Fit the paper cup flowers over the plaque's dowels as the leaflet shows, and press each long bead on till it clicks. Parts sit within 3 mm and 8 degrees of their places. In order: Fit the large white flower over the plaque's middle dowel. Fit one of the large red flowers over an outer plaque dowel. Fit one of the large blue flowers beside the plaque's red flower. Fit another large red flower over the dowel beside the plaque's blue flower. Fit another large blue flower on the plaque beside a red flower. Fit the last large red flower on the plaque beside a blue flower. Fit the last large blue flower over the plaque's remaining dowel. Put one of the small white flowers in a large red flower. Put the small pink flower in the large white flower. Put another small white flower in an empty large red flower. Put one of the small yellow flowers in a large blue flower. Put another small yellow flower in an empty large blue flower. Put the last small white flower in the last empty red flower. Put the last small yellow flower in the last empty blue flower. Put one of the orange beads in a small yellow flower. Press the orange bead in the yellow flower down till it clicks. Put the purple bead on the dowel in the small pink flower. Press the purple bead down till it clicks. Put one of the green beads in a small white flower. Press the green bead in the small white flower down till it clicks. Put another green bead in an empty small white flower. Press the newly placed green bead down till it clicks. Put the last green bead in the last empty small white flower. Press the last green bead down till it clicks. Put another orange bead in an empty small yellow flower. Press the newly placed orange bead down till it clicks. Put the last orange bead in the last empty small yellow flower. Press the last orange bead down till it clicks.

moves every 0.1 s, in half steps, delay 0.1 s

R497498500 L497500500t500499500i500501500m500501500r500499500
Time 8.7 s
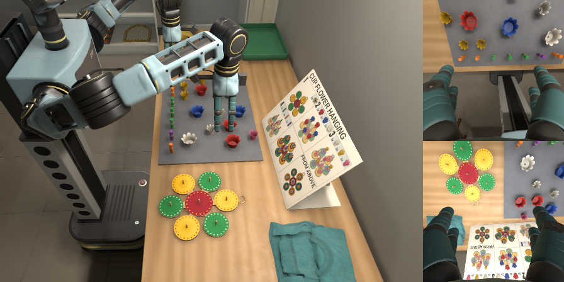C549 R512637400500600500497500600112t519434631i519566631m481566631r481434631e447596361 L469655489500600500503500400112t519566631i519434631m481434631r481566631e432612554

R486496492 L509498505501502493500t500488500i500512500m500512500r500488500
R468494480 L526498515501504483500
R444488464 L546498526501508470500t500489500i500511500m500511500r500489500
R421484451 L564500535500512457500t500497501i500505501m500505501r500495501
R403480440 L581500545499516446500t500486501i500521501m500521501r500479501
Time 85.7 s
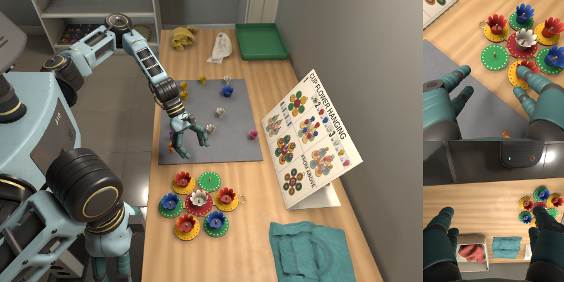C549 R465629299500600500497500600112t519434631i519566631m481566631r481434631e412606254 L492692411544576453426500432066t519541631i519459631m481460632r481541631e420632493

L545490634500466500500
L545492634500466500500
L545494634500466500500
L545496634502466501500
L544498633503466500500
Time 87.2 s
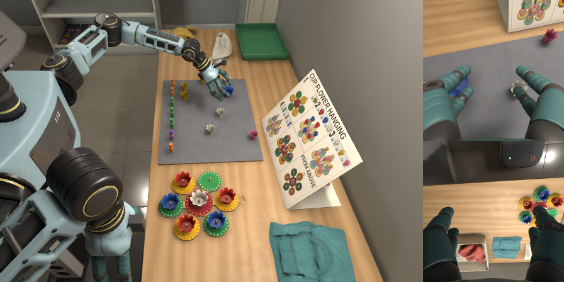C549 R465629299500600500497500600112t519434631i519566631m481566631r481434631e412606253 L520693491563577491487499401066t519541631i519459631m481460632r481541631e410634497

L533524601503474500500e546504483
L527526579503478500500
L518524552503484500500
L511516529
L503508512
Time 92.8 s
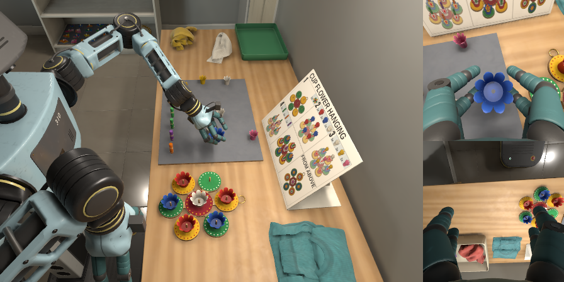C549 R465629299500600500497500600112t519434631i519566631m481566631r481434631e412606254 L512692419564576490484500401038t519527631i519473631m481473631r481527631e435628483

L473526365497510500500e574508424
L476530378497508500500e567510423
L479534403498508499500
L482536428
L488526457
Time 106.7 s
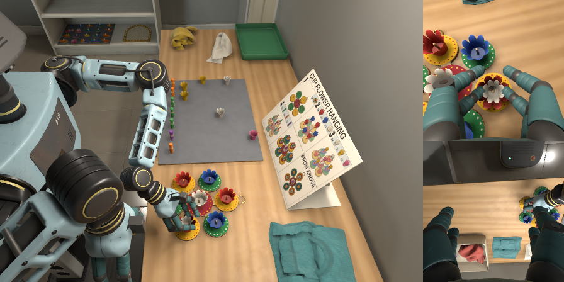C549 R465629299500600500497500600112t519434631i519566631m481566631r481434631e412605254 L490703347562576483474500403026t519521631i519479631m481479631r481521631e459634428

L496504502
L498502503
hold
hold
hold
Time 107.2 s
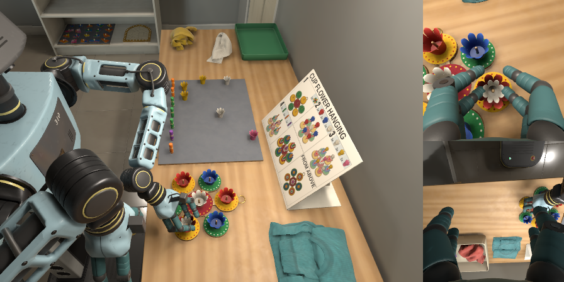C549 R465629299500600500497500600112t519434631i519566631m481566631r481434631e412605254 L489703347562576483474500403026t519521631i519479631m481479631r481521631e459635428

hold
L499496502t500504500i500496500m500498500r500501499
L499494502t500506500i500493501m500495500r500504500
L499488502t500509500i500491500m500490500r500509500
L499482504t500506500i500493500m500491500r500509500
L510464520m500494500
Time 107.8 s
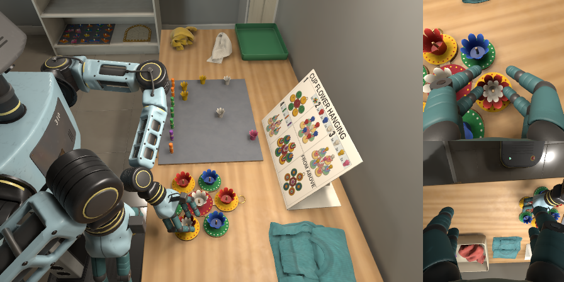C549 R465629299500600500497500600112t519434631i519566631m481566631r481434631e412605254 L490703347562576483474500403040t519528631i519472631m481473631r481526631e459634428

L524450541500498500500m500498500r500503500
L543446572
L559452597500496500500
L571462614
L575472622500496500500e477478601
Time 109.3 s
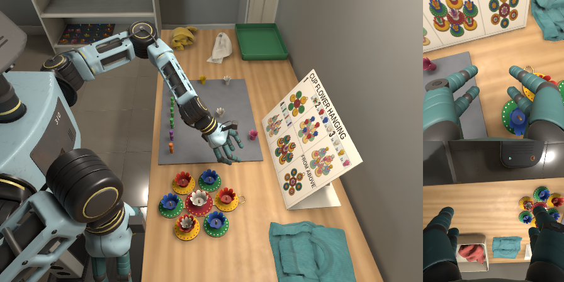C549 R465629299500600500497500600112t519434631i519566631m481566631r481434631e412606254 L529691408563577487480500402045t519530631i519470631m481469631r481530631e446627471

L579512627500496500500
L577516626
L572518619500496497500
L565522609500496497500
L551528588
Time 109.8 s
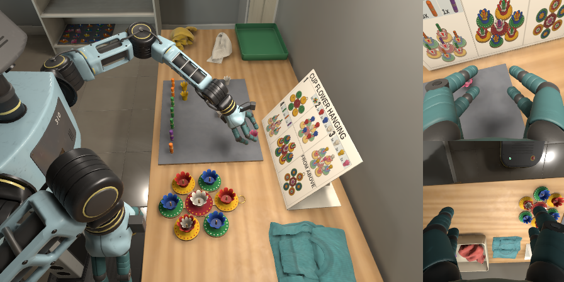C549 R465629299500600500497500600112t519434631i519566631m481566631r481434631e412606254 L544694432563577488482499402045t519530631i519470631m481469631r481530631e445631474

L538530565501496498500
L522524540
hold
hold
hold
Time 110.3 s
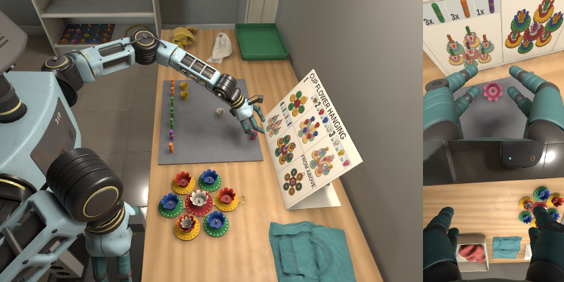C549 R465629299500600500497500600112t519434631i519566631m481566631r481434631e412606254 L551699443563577489484500401045t519530631i519470631m481469631r481530631e446635472

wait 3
L497500498
hold
L497498498
hold
hold
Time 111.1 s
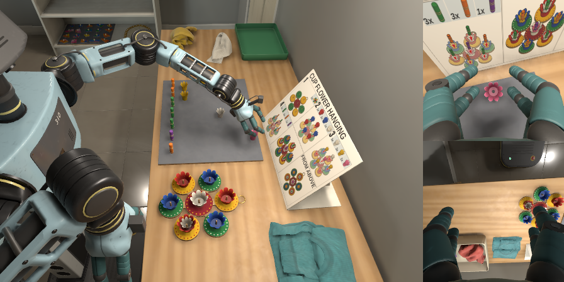C549 R465629299500600500497500600112t519434631i519566631m481566631r481434631e412606254 L551699443564576490484500401045t519530631i519470631m481469631r481530631e446635472

L498516499
L498530499t500495500i500505500m500505500r500495500
L498540499
L497536500t500495500i500505500m500505500
L496524499t500499500i500502500m500502500
Lt500496499i500506499m500506499r500494499
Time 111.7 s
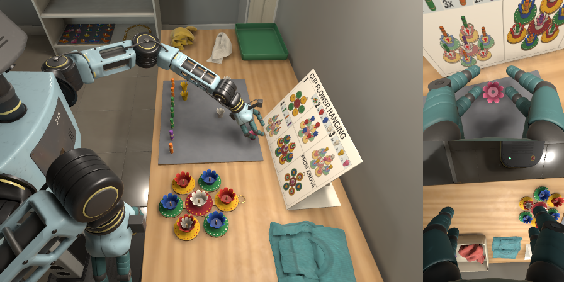C549 R465629299500600500497500600112t519434631i519566631m481566631r481434631e412606254 L551705443564577490484500401035t519525631i519474631m481474631r481526631e447638471

L497504500t500498500i500503500m500503500r500497500
Lt500497499i500505499m500505499r500496499
Lt500498500i500502500m500502500r500498500
Li500504499m500504499r500496499
Lt500496499i500508498m500509498r500491498
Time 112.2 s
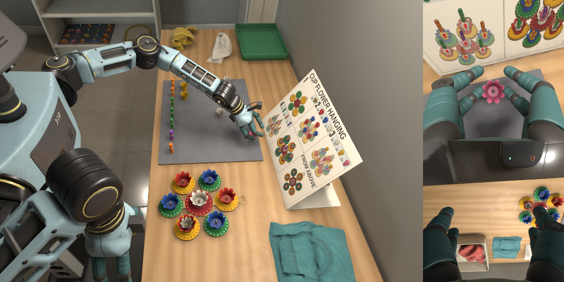C549 R465629299500600500497500600112t519434631i519566631m481566631r481434631e412606254 L551706443564577490484500401027t519522630i519479630m481478631r481523631e447638471

Lt500494498i500511496m500513496r500487496
Li500509497
L497496500i500505499r500489497
L497490500t500505502i500491504m500499501r500500501
L497480500r500501501
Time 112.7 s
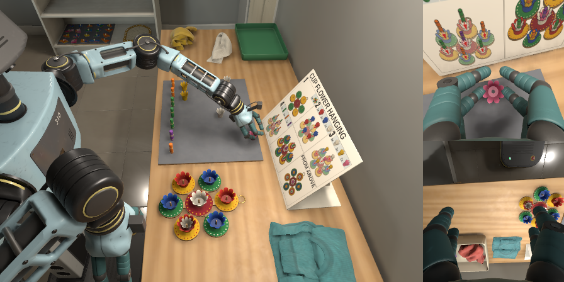C549 R465629299500600500497500600112t519434631i519566631m481566631r481434631e412606254 L551706443564577490484500401011t519516629i519489627m481480630r481520630e447638471

L497464500t500504502i500491503
L497452500r500500501
L498460499
L498474499m500501500r500499500
Lm500502500r500498500
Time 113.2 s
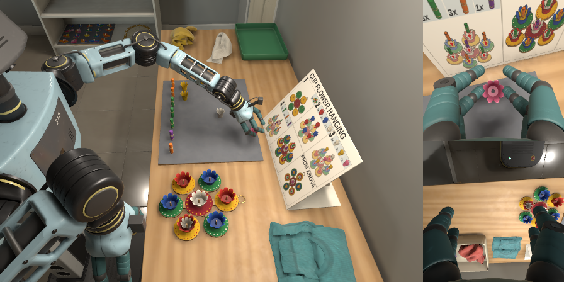C549 R465629299500600500497500600112t519434631i519566631m481566631r481434631e412606254 L551699443564576490484500401026t519521631i519479631m481478631r481523632e446635472

hold
Lr500498499
hold
L496494499m500502499r500497499
L492478494m500503499e500486500
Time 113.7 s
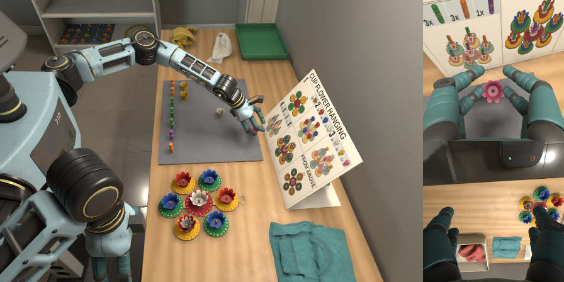C549 R465629299500600500497500600112t519434631i519566631m481566631r481434631e412606254 L551698442564577490484500401026t519521631i519479631m481478632r481522632e446635472

L485460483e496474505
L471448462500502500500e490464510
L454444442m500503499r500497499
L440450418499504502500
L426458402499504502500
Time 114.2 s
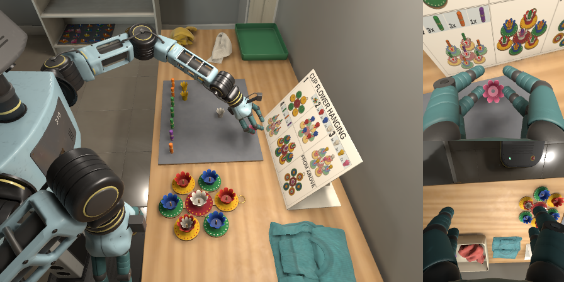C549 R465629299500600500497500600112t519434631i519566631m481566631r481434631e412606253 L546690436564576489483500401026t519521631i519479631m481478631r481522631e444628474

L419470392m500503499
L416478387500506500500r500497499
L416484384
L414490383499506502500m500503499
L412496381499506502500e521486470
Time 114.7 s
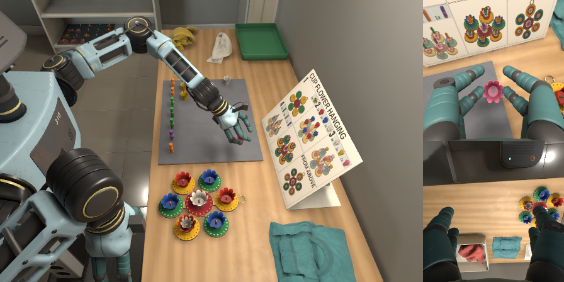C549 R465629299500600500497500600112t519434631i519566631m481566631r481434631e412606254 L531685415563576488481500402026t519521631i519479631m481479631r481521631e444624474

L412500381e526484460
L414506383500506500500
L414510383r500496499
L414514385500506500500m500504500
L416518387
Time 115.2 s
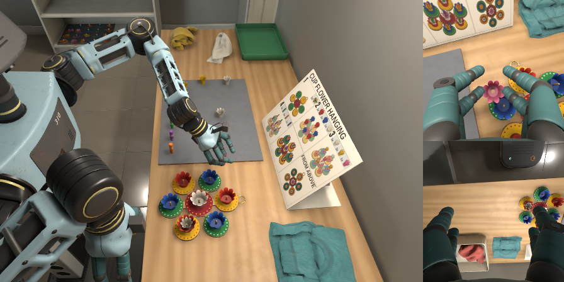C549 R465629299500600500497500600112t519434631i519566631m481566631r481434631e412606254 L514686391563576486478500403026t519521631i519479631m481479631r481521631e449622464

L420526395499504502500
L427530405499504502500
L442536425
L458538447500504500500e519514449
L473530469e512512469
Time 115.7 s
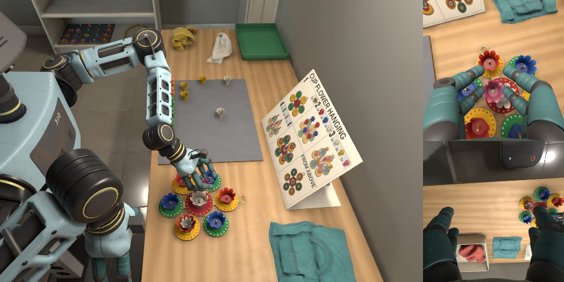C549 R465629299500600500497500600112t519434631i519566631m481566631r481434631e412606254 L501691373562577484475500403026t519521631i519479631m481479632r481521631e455625454

Lm500503498e505506486
hold
hold
hold
hold
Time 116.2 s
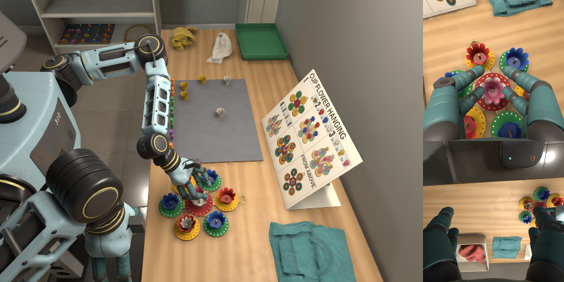C549 R465629299500600500497500600112t519434631i519566631m481566631r481434631e412606254 L498695369562577483474500403026t519521631i519479631m481479631r481521631e456626450

hold
hold
Lm500503500r500496500
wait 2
Lr500496499
L500504503m500504499
L500512503
L500518503
L499522502r500497499
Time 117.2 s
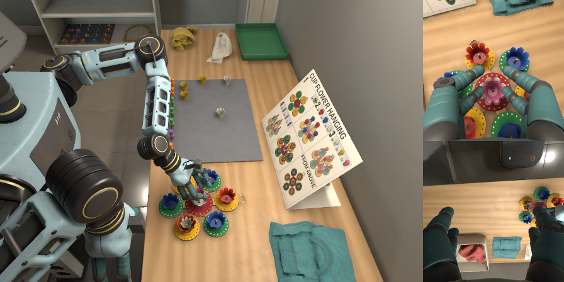C549 R465629299500600500497500600112t519434631i519566631m481566631r481434631e412606254 L499696369562577483474500403026t519521631i519479631m481478631r481521631e457627449

L499522502
L499520502
L499520502
L497522500m500505499
L497522500r500497498
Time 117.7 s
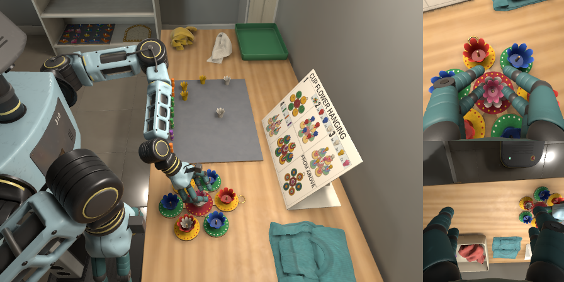C549 R465629299500600500497500600112t519434631i519566631m481566631r481434631e412606254 L499701369562577483474500403026t519521631i519479631m481479631r481521631e457630449

L499518502
L499514502
Lm500504499
hold
hold
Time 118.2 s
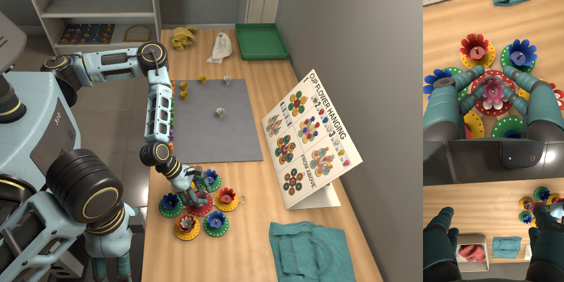C549 R465629299500600500497500600112t519434631i519566631m481566631r481434631e412606254 L499703369562577483474500403026t519521631i519479631m481479631r481521630e457631448

Lr500497500
hold
Lm500503499
L498498503t500504500i500496500m500499499r500501500
L499496502m500498499r500502500
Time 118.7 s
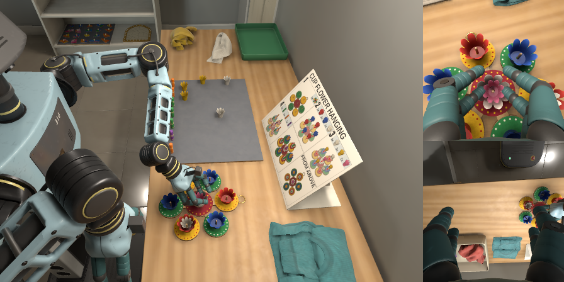C549 R465629299500600500497500600112t519434631i519566631m481566631r481434631e412606254 L499703369562577483474500403026t519521631i519479631m481479631r481521631e457632448

L499492502t500509500i500491500m500491500r500509500
L499486502m500490500r500510500
L500474513498498499500
L503456532498494499500m500496500r500503500
L509448560500488500500
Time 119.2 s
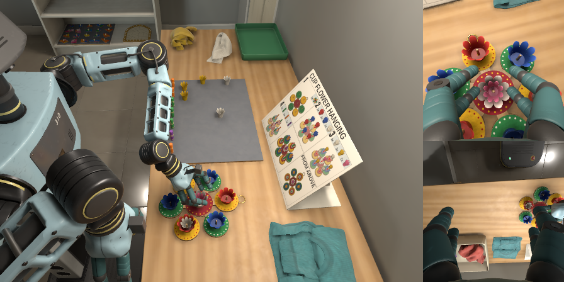C549 R465629299500600500497500600112t519434631i519566631m481566631r481434631e412606254 L499700370562577484475500403044t519530631i519470631m481469631r481531631e457630450

L516448591500482500500e471462566
L519458616500478500500
L522468631500476500500
L523476637500474500500
L525482641502474501500
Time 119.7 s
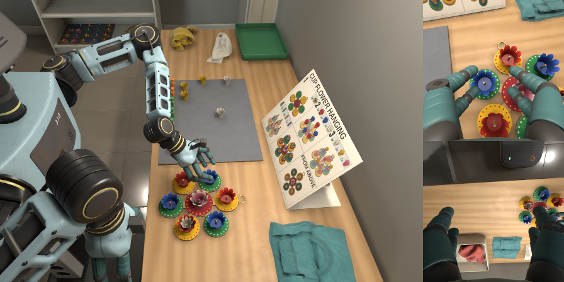C549 R465629299500600500497500600112t519434631i519566631m481566631r481434631e412606254 L502692389564576491487499401045t519531631i519470631m481469631r481531631e451625462

L525488641502472501500e443494577
L525492641500472500500
L523496640500472500500
L523498640500474500500
L522500641502474501500
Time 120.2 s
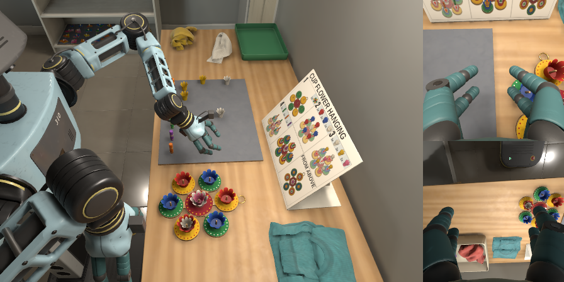C549 R465629299500600500497500600112t519434631i519566631m481566631r481434631e412606254 L508690420564577503506499400045t519531631i519470631m481469631r481531631e437625481

L522504641503472500500e442508549
L523506640501472498500e449510539
L523508640501472498500e454512533
L523510640500474500500e458514528
L522514638500474500500e462512523
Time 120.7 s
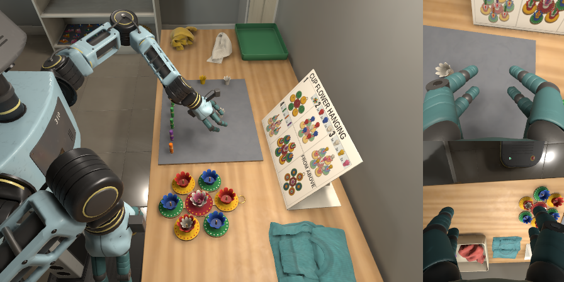C549 R465629299500600500497500600112t519434631i519566631m481566631r481434631e412605254 L513691445563577514523499403045t519531631i519470631m481469631r481531631e428627488

L521518633500474500500
L520522624501476498500
L516526606503480500500
L512532583503484500500
L505528555
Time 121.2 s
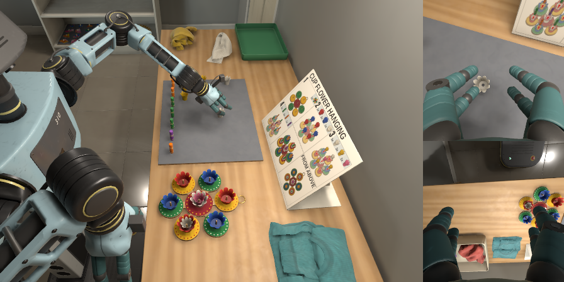C549 R465629299500600500497500600112t519434631i519566631m481566631r481434631e412606254 L518696471559577524539499408045t519531631i519470631m481469631r481531631e421630492

L502520530
L500508513500496500500
hold
hold
hold
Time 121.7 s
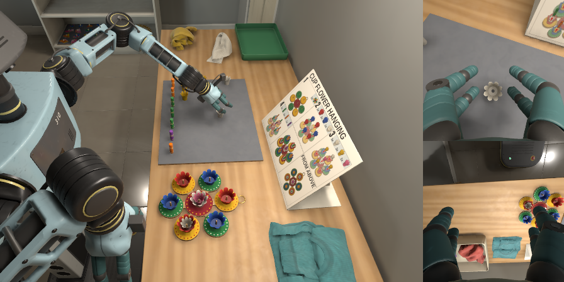C549 R465629299500600500497500600112t519434631i519566631m481566631r481434631e412606254 L518699475558577526542499409045t519531631i519470631m481469631r481531631e421631492

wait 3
L497498498
hold
L498498499
hold
hold
L499516502501500498500
L500530503t500495500i500505500m500504501r500495500
L500538503
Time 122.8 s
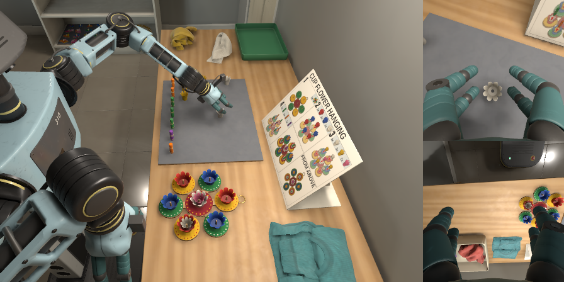C549 R465629299500600500497500600112t519434631i519566631m481566631r481434631e412606254 L518701475558577527542500409043t519530631i519470631m481470631r481530631e422631492

L499534502t500495500i500505500m500505500r500495500
L497524500t500496500i500504500m500505500r500495500
Lt500497499i500505499m500505499r500495499
Lt500498500i500502500m500503500r500498500
Lt500497499i500505499m500505499r500496499
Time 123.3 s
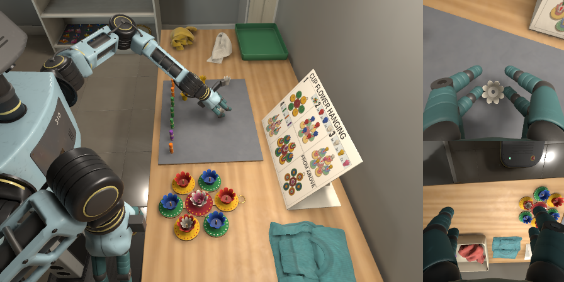C549 R465629299500600500497500600112t519434631i519566631m481566631r481434631e412606254 L518706475559576527542500409030t519523631i519477631m481476631r481523631e423633492

Lt500498500i500502500m500503500r500498500
Li500504499m500504499r500496499
Lt500496499i500508498m500509498r500491498
Lt500494498i500511496m500512496r500487496
L498490499
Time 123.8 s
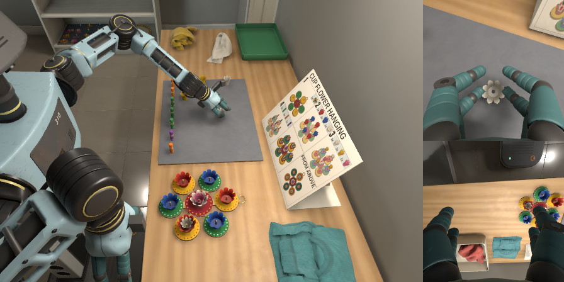C549 R465629299500600500497500600112t519434631i519566631m481566631r481434631e412606254 L518706475559576527542500409020t519519630i519483630m481479631r481521630e423633492

L498480499t500503502i500494502m500500501r500500501
L498462499
L497452500t500504502
L497460500
hold
